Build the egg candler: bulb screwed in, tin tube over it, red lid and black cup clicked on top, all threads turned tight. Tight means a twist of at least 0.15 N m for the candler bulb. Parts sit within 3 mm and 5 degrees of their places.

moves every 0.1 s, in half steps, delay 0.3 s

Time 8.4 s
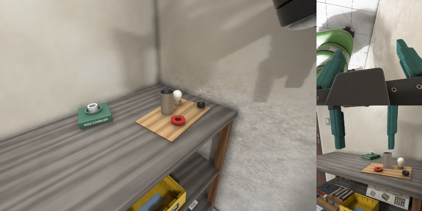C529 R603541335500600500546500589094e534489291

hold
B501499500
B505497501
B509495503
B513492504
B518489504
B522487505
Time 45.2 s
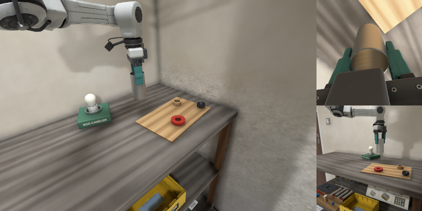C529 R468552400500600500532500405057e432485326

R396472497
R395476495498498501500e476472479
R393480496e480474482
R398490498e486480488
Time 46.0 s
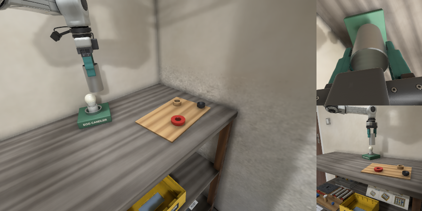C529 R424543399500600499533499406057e422477317

hold
hold
hold
R503510501
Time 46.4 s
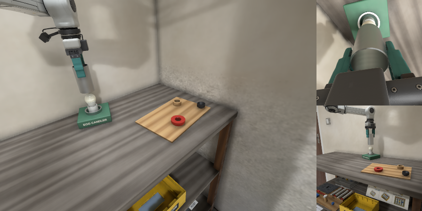C529 R419543399500600500534500406057e422476317

R503524501
R503542501
R502554499
R502562499
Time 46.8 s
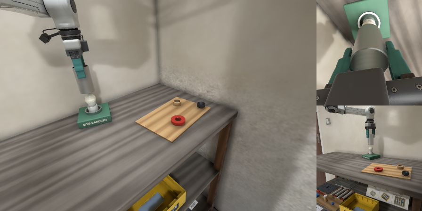C529 R419545399500600500534500406057e422477317

R502562499
R500554500e513520506
R500544500e510514506
R500530500e509512504
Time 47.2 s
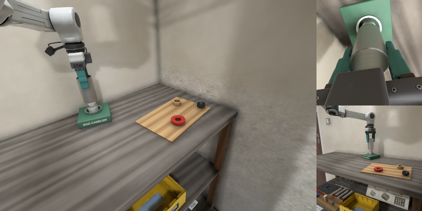C529 R419558399500600500534500406057e426484318

R502526499e509512504
R500524500e508510505
R500524500
R500512500
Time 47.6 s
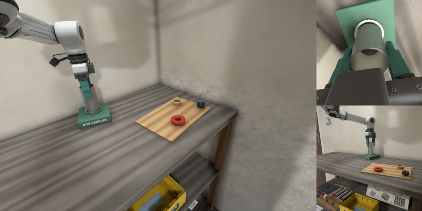C529 R419566399500600500534500406057e428487319

hold
hold
R500502500500500500518
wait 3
R502502499
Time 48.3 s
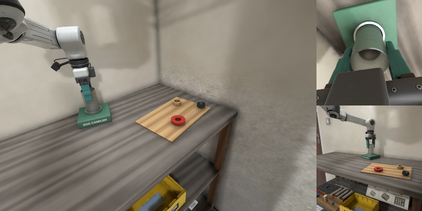C529 R419569399500600500534500406057e429488320

hold
hold
hold
hold
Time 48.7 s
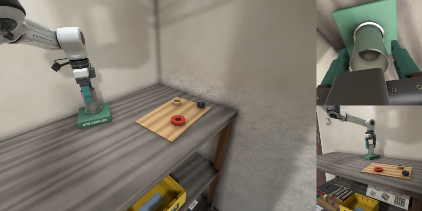C529 R420569399500600500534500406075e429488320

hold
R500486500
R500470500
R502446499
R512428497
R540424493
R569438487e482478481
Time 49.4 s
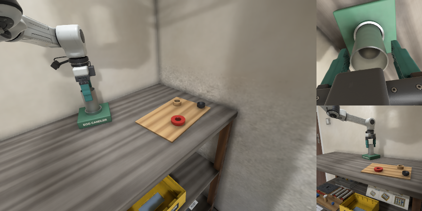C529 R420565399500600500534500406075e427486318

R591468481e490492487
R602496479
R606516479
R604526480
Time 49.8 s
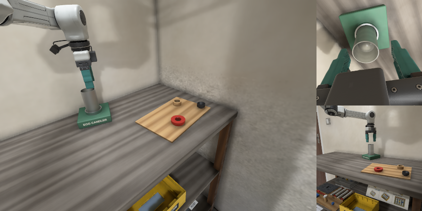C529 R430551397499600500534501406075e423482315

R602534479
R600538480e521530511
R597540479e523528514
R597542479e528532516
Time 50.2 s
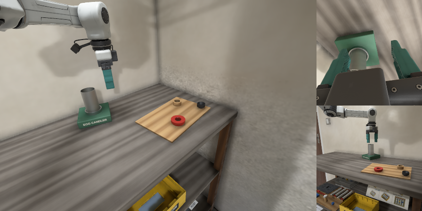C529 R451555393499600500534500406075e426488315

R597546479e533536516
R596546482e536536518
R594546481e540536520
R595546480e543536521
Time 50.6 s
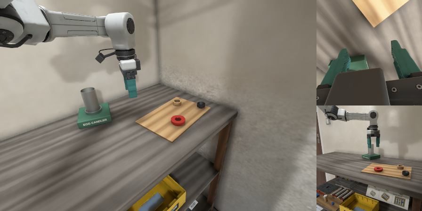C529 R472563388500600500534500406075e432495318

R595548480e546536522
R594548481e548536522
R588544483e547532521
R579536483
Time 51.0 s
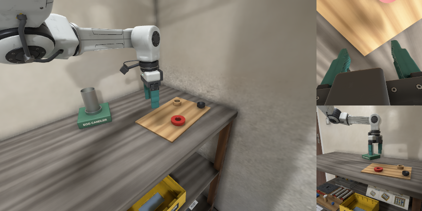C529 R489572385500600500534500406075e438500321

R558524489
R537514492
R517506497
R506502499
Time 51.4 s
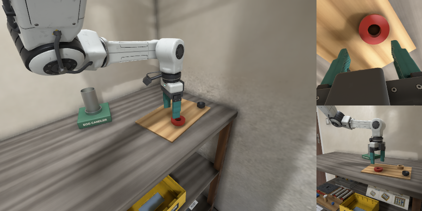C529 R509582381500600500534500406075e450508327

hold
hold
R500508500
R498518501
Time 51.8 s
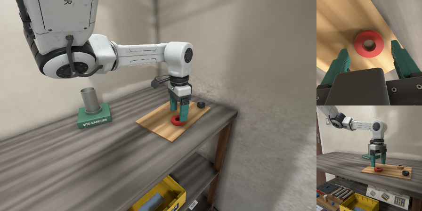C529 R513584381500600500534500406075e452509327

R500526500
R500528500
R500524500
R498516501
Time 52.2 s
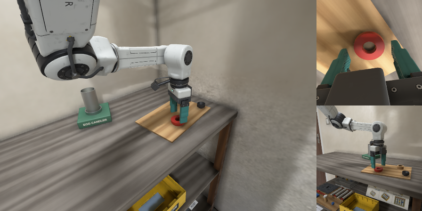C529 R513587381500600500534500406075e452510327

hold
hold
R502500499502500499474
hold
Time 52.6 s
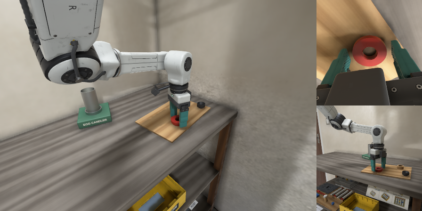C529 R513591381500600500534500406075e454511326

hold
hold
hold
hold
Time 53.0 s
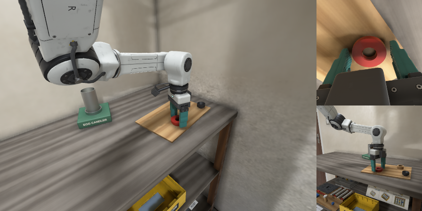C529 R513591381500600501534500406062e453512326

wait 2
R498486501
R494470501
R477448504
R458434508e461464500
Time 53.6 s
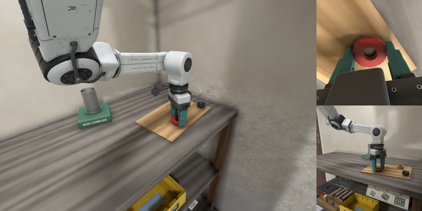C529 R513591381500600500534500406058e453511326

R435430513
R419434516497498499500
R408440518
R405444520
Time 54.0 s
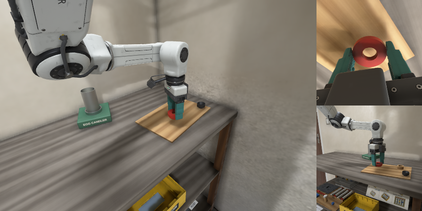C529 R507579382500600501534501406058e445505325

R402450519
R400454520e455458480
R398458521501498502500
R398460521
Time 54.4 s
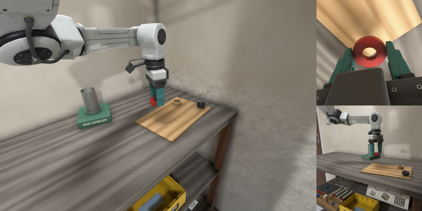C529 R490568385501600500535500406058e437499321

R398462521
R397466522
R394468521500498500500
R394472521e481466495
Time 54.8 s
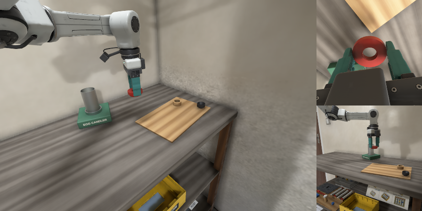C529 R468559389500600500536500407058e429492317

R394476521
R394480521
R400488520
R411494518501498502500
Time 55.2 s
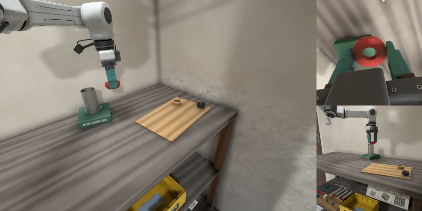C529 R446553394501600500536500407058e425485314

R434500514
R458500508
R481502504
hold
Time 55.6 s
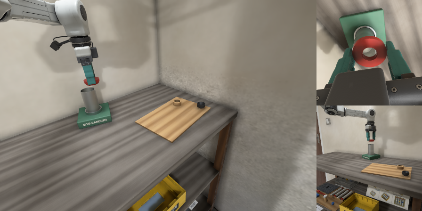C529 R423550398501600500537500407058e424481316

hold
hold
R501512502
R501524502
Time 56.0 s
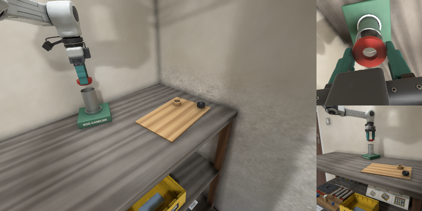C529 R419550399500600500537500407058e424481317

R502530499e505508504
R499526498
R500520500500500500500
R500516500
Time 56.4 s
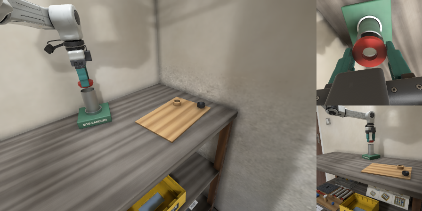C529 R420554399500600500537500407058e425482317

R500514500
R500512500
R501512502
R500512500
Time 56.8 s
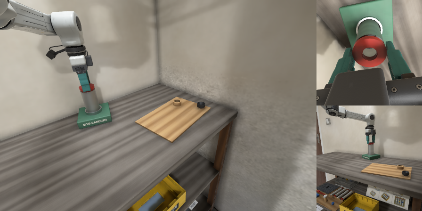C529 R419558399500600500537500407058e426483318

R502518499
R502520499
R500520500
hold
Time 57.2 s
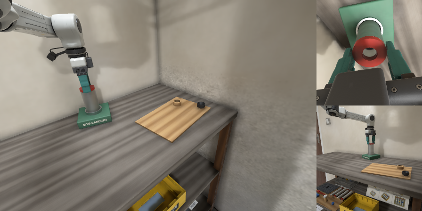C529 R420559399500600500537500407058e426484318

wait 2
R500504500
R500496500
R500488500
R500484500
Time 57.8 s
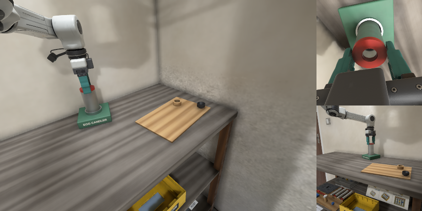C529 R420560399500600500537500407058e426484319

R500488500
hold
hold
hold
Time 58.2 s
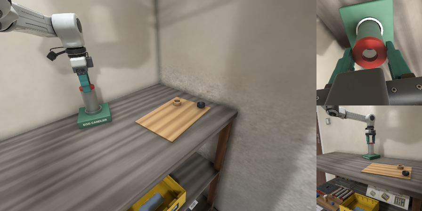C529 R420559399500600500537500407058e426484318

R500506500
R500514500500500500519
R502512499
hold
hold
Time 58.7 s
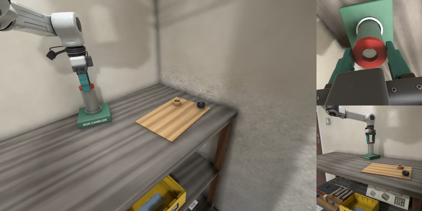C529 R419558399500600500537500407058e426484318

hold
hold
hold
hold
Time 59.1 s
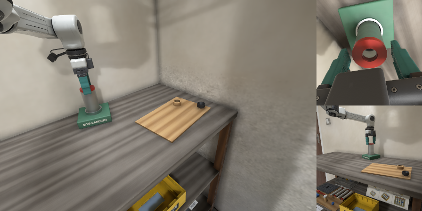C529 R420560399500600500537500407077e426485318

R500486500
R507472500
R535462505
R569462506500500500479e495486503
R595472507e501492509
R606486507e510502517
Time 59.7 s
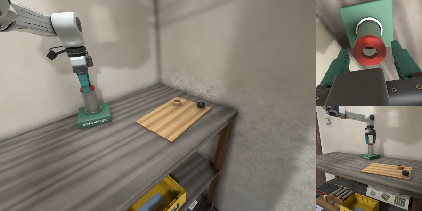C529 R420557399500600500537500407077e426484318

R612498508e519510524
R615504509
R615510509
R613514510
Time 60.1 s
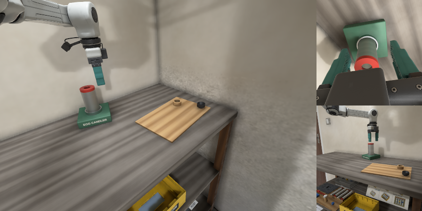C529 R441552401500600500537500407063e427483321

R613516510
R612520508e542514543
R612522508
R610524509
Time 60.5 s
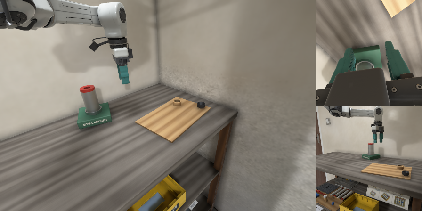C529 R462554403500600500537500407056e432486326

R610526509
R608530510
R607532508e565514543
R607534508
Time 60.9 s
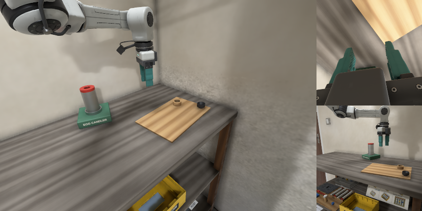C529 R485558405500600500537500407056e442490335

R607536508
R607538508
R605542508
R600546508
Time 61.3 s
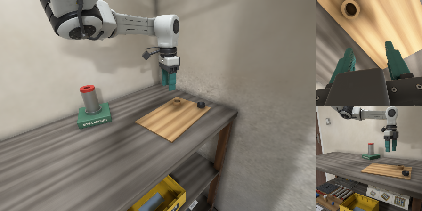C529 R508565407500600500537500407056e456493344

R593550508e586510523
R583548506
R559536505
R536524502
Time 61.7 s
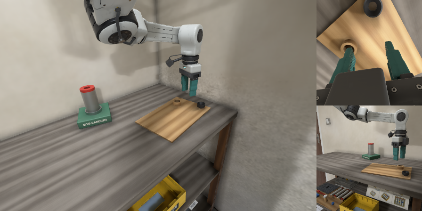C529 R532575409500600499537500407056e478498352

R515512502
hold
hold
hold
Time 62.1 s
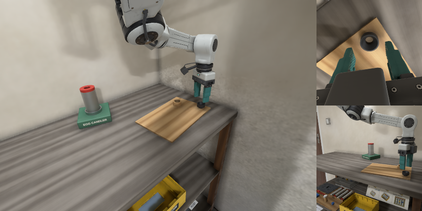C529 R543582410500600500537500407056e488499353

R497510499
R497520499
R497528499
R497528499
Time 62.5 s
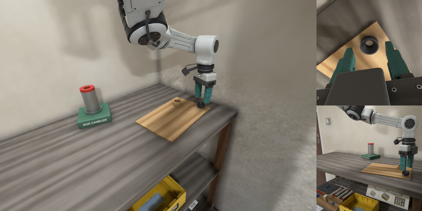C529 R543583410500600500537500407056e488499353

R499524498
R500516500
R500508500
hold
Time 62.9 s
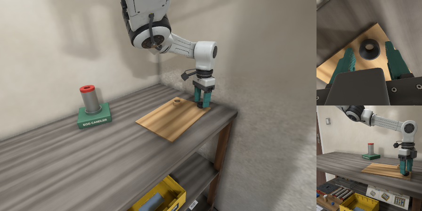C529 R543589409500600500537500407056e491501352

hold
R500498500500500500473
hold
hold
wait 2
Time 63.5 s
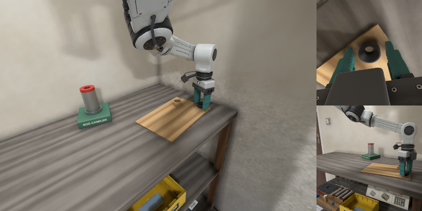C529 R543590409500600500537500407056e491502352

hold
hold
hold
R500488500500500500490
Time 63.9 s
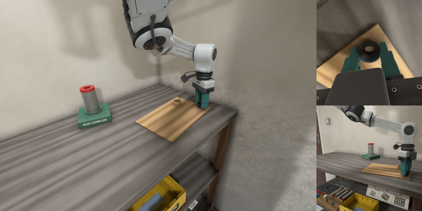C529 R543590409500600500537500407037e491502352

R496474500
R478454499
R457442495e437480500
R434438495
R419442493498498501500
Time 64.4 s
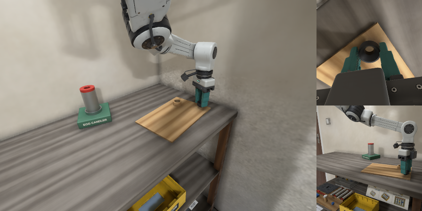C529 R542587410500600500537500407036e487500352

R409448491
R404452492
R403456493e420482471
R402460491e424480471
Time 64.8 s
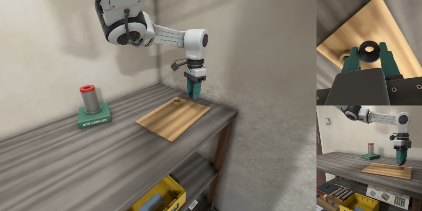C529 R528574408500600500538500407036e470497349

R402462491e427478467
R400464492500498500500
R400466492
R400468492
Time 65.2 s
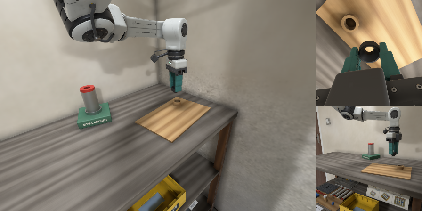C529 R510566407500600500538500407036e457494344

R400470492
R398472493e450478462
R397474491e452476463
R397476491500498500500e457478463
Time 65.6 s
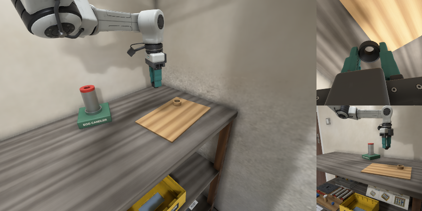C529 R486558405500600500539500408036e441490334

R397476491e461478465
R395478492
R395480492
R395482492498498501500
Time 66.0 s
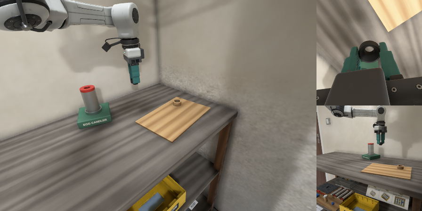C529 R467553403500600500539500408036e433486328

R397486491
R397490491
R402494491
R414498493e488486488
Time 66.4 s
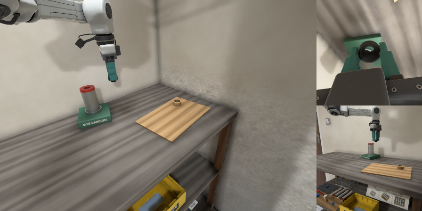C529 R445549401500600500540500408036e427482321

R439502495e491488493
R461502497
R483502499
hold
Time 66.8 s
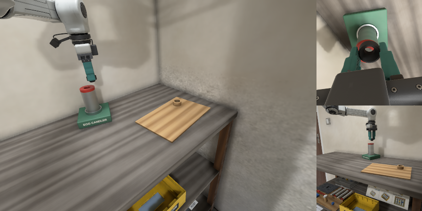C529 R425548399500600500540499408036e424480318

hold
hold
R500508500
R502518499
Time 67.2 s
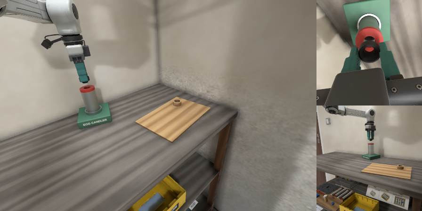C529 R419549399500600500540500408036e423479317

R502522499
R500522500
R500518500
R500516500
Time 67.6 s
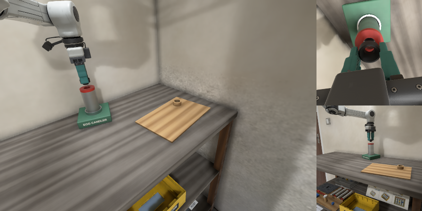C529 R420552399500600500540500408036e424481318

R500512500
R500512500
R500512500
R502514499
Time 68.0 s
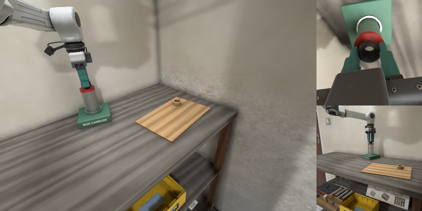C529 R419555399500600500540500408036e425482318

R502520499
R502524499
hold
hold
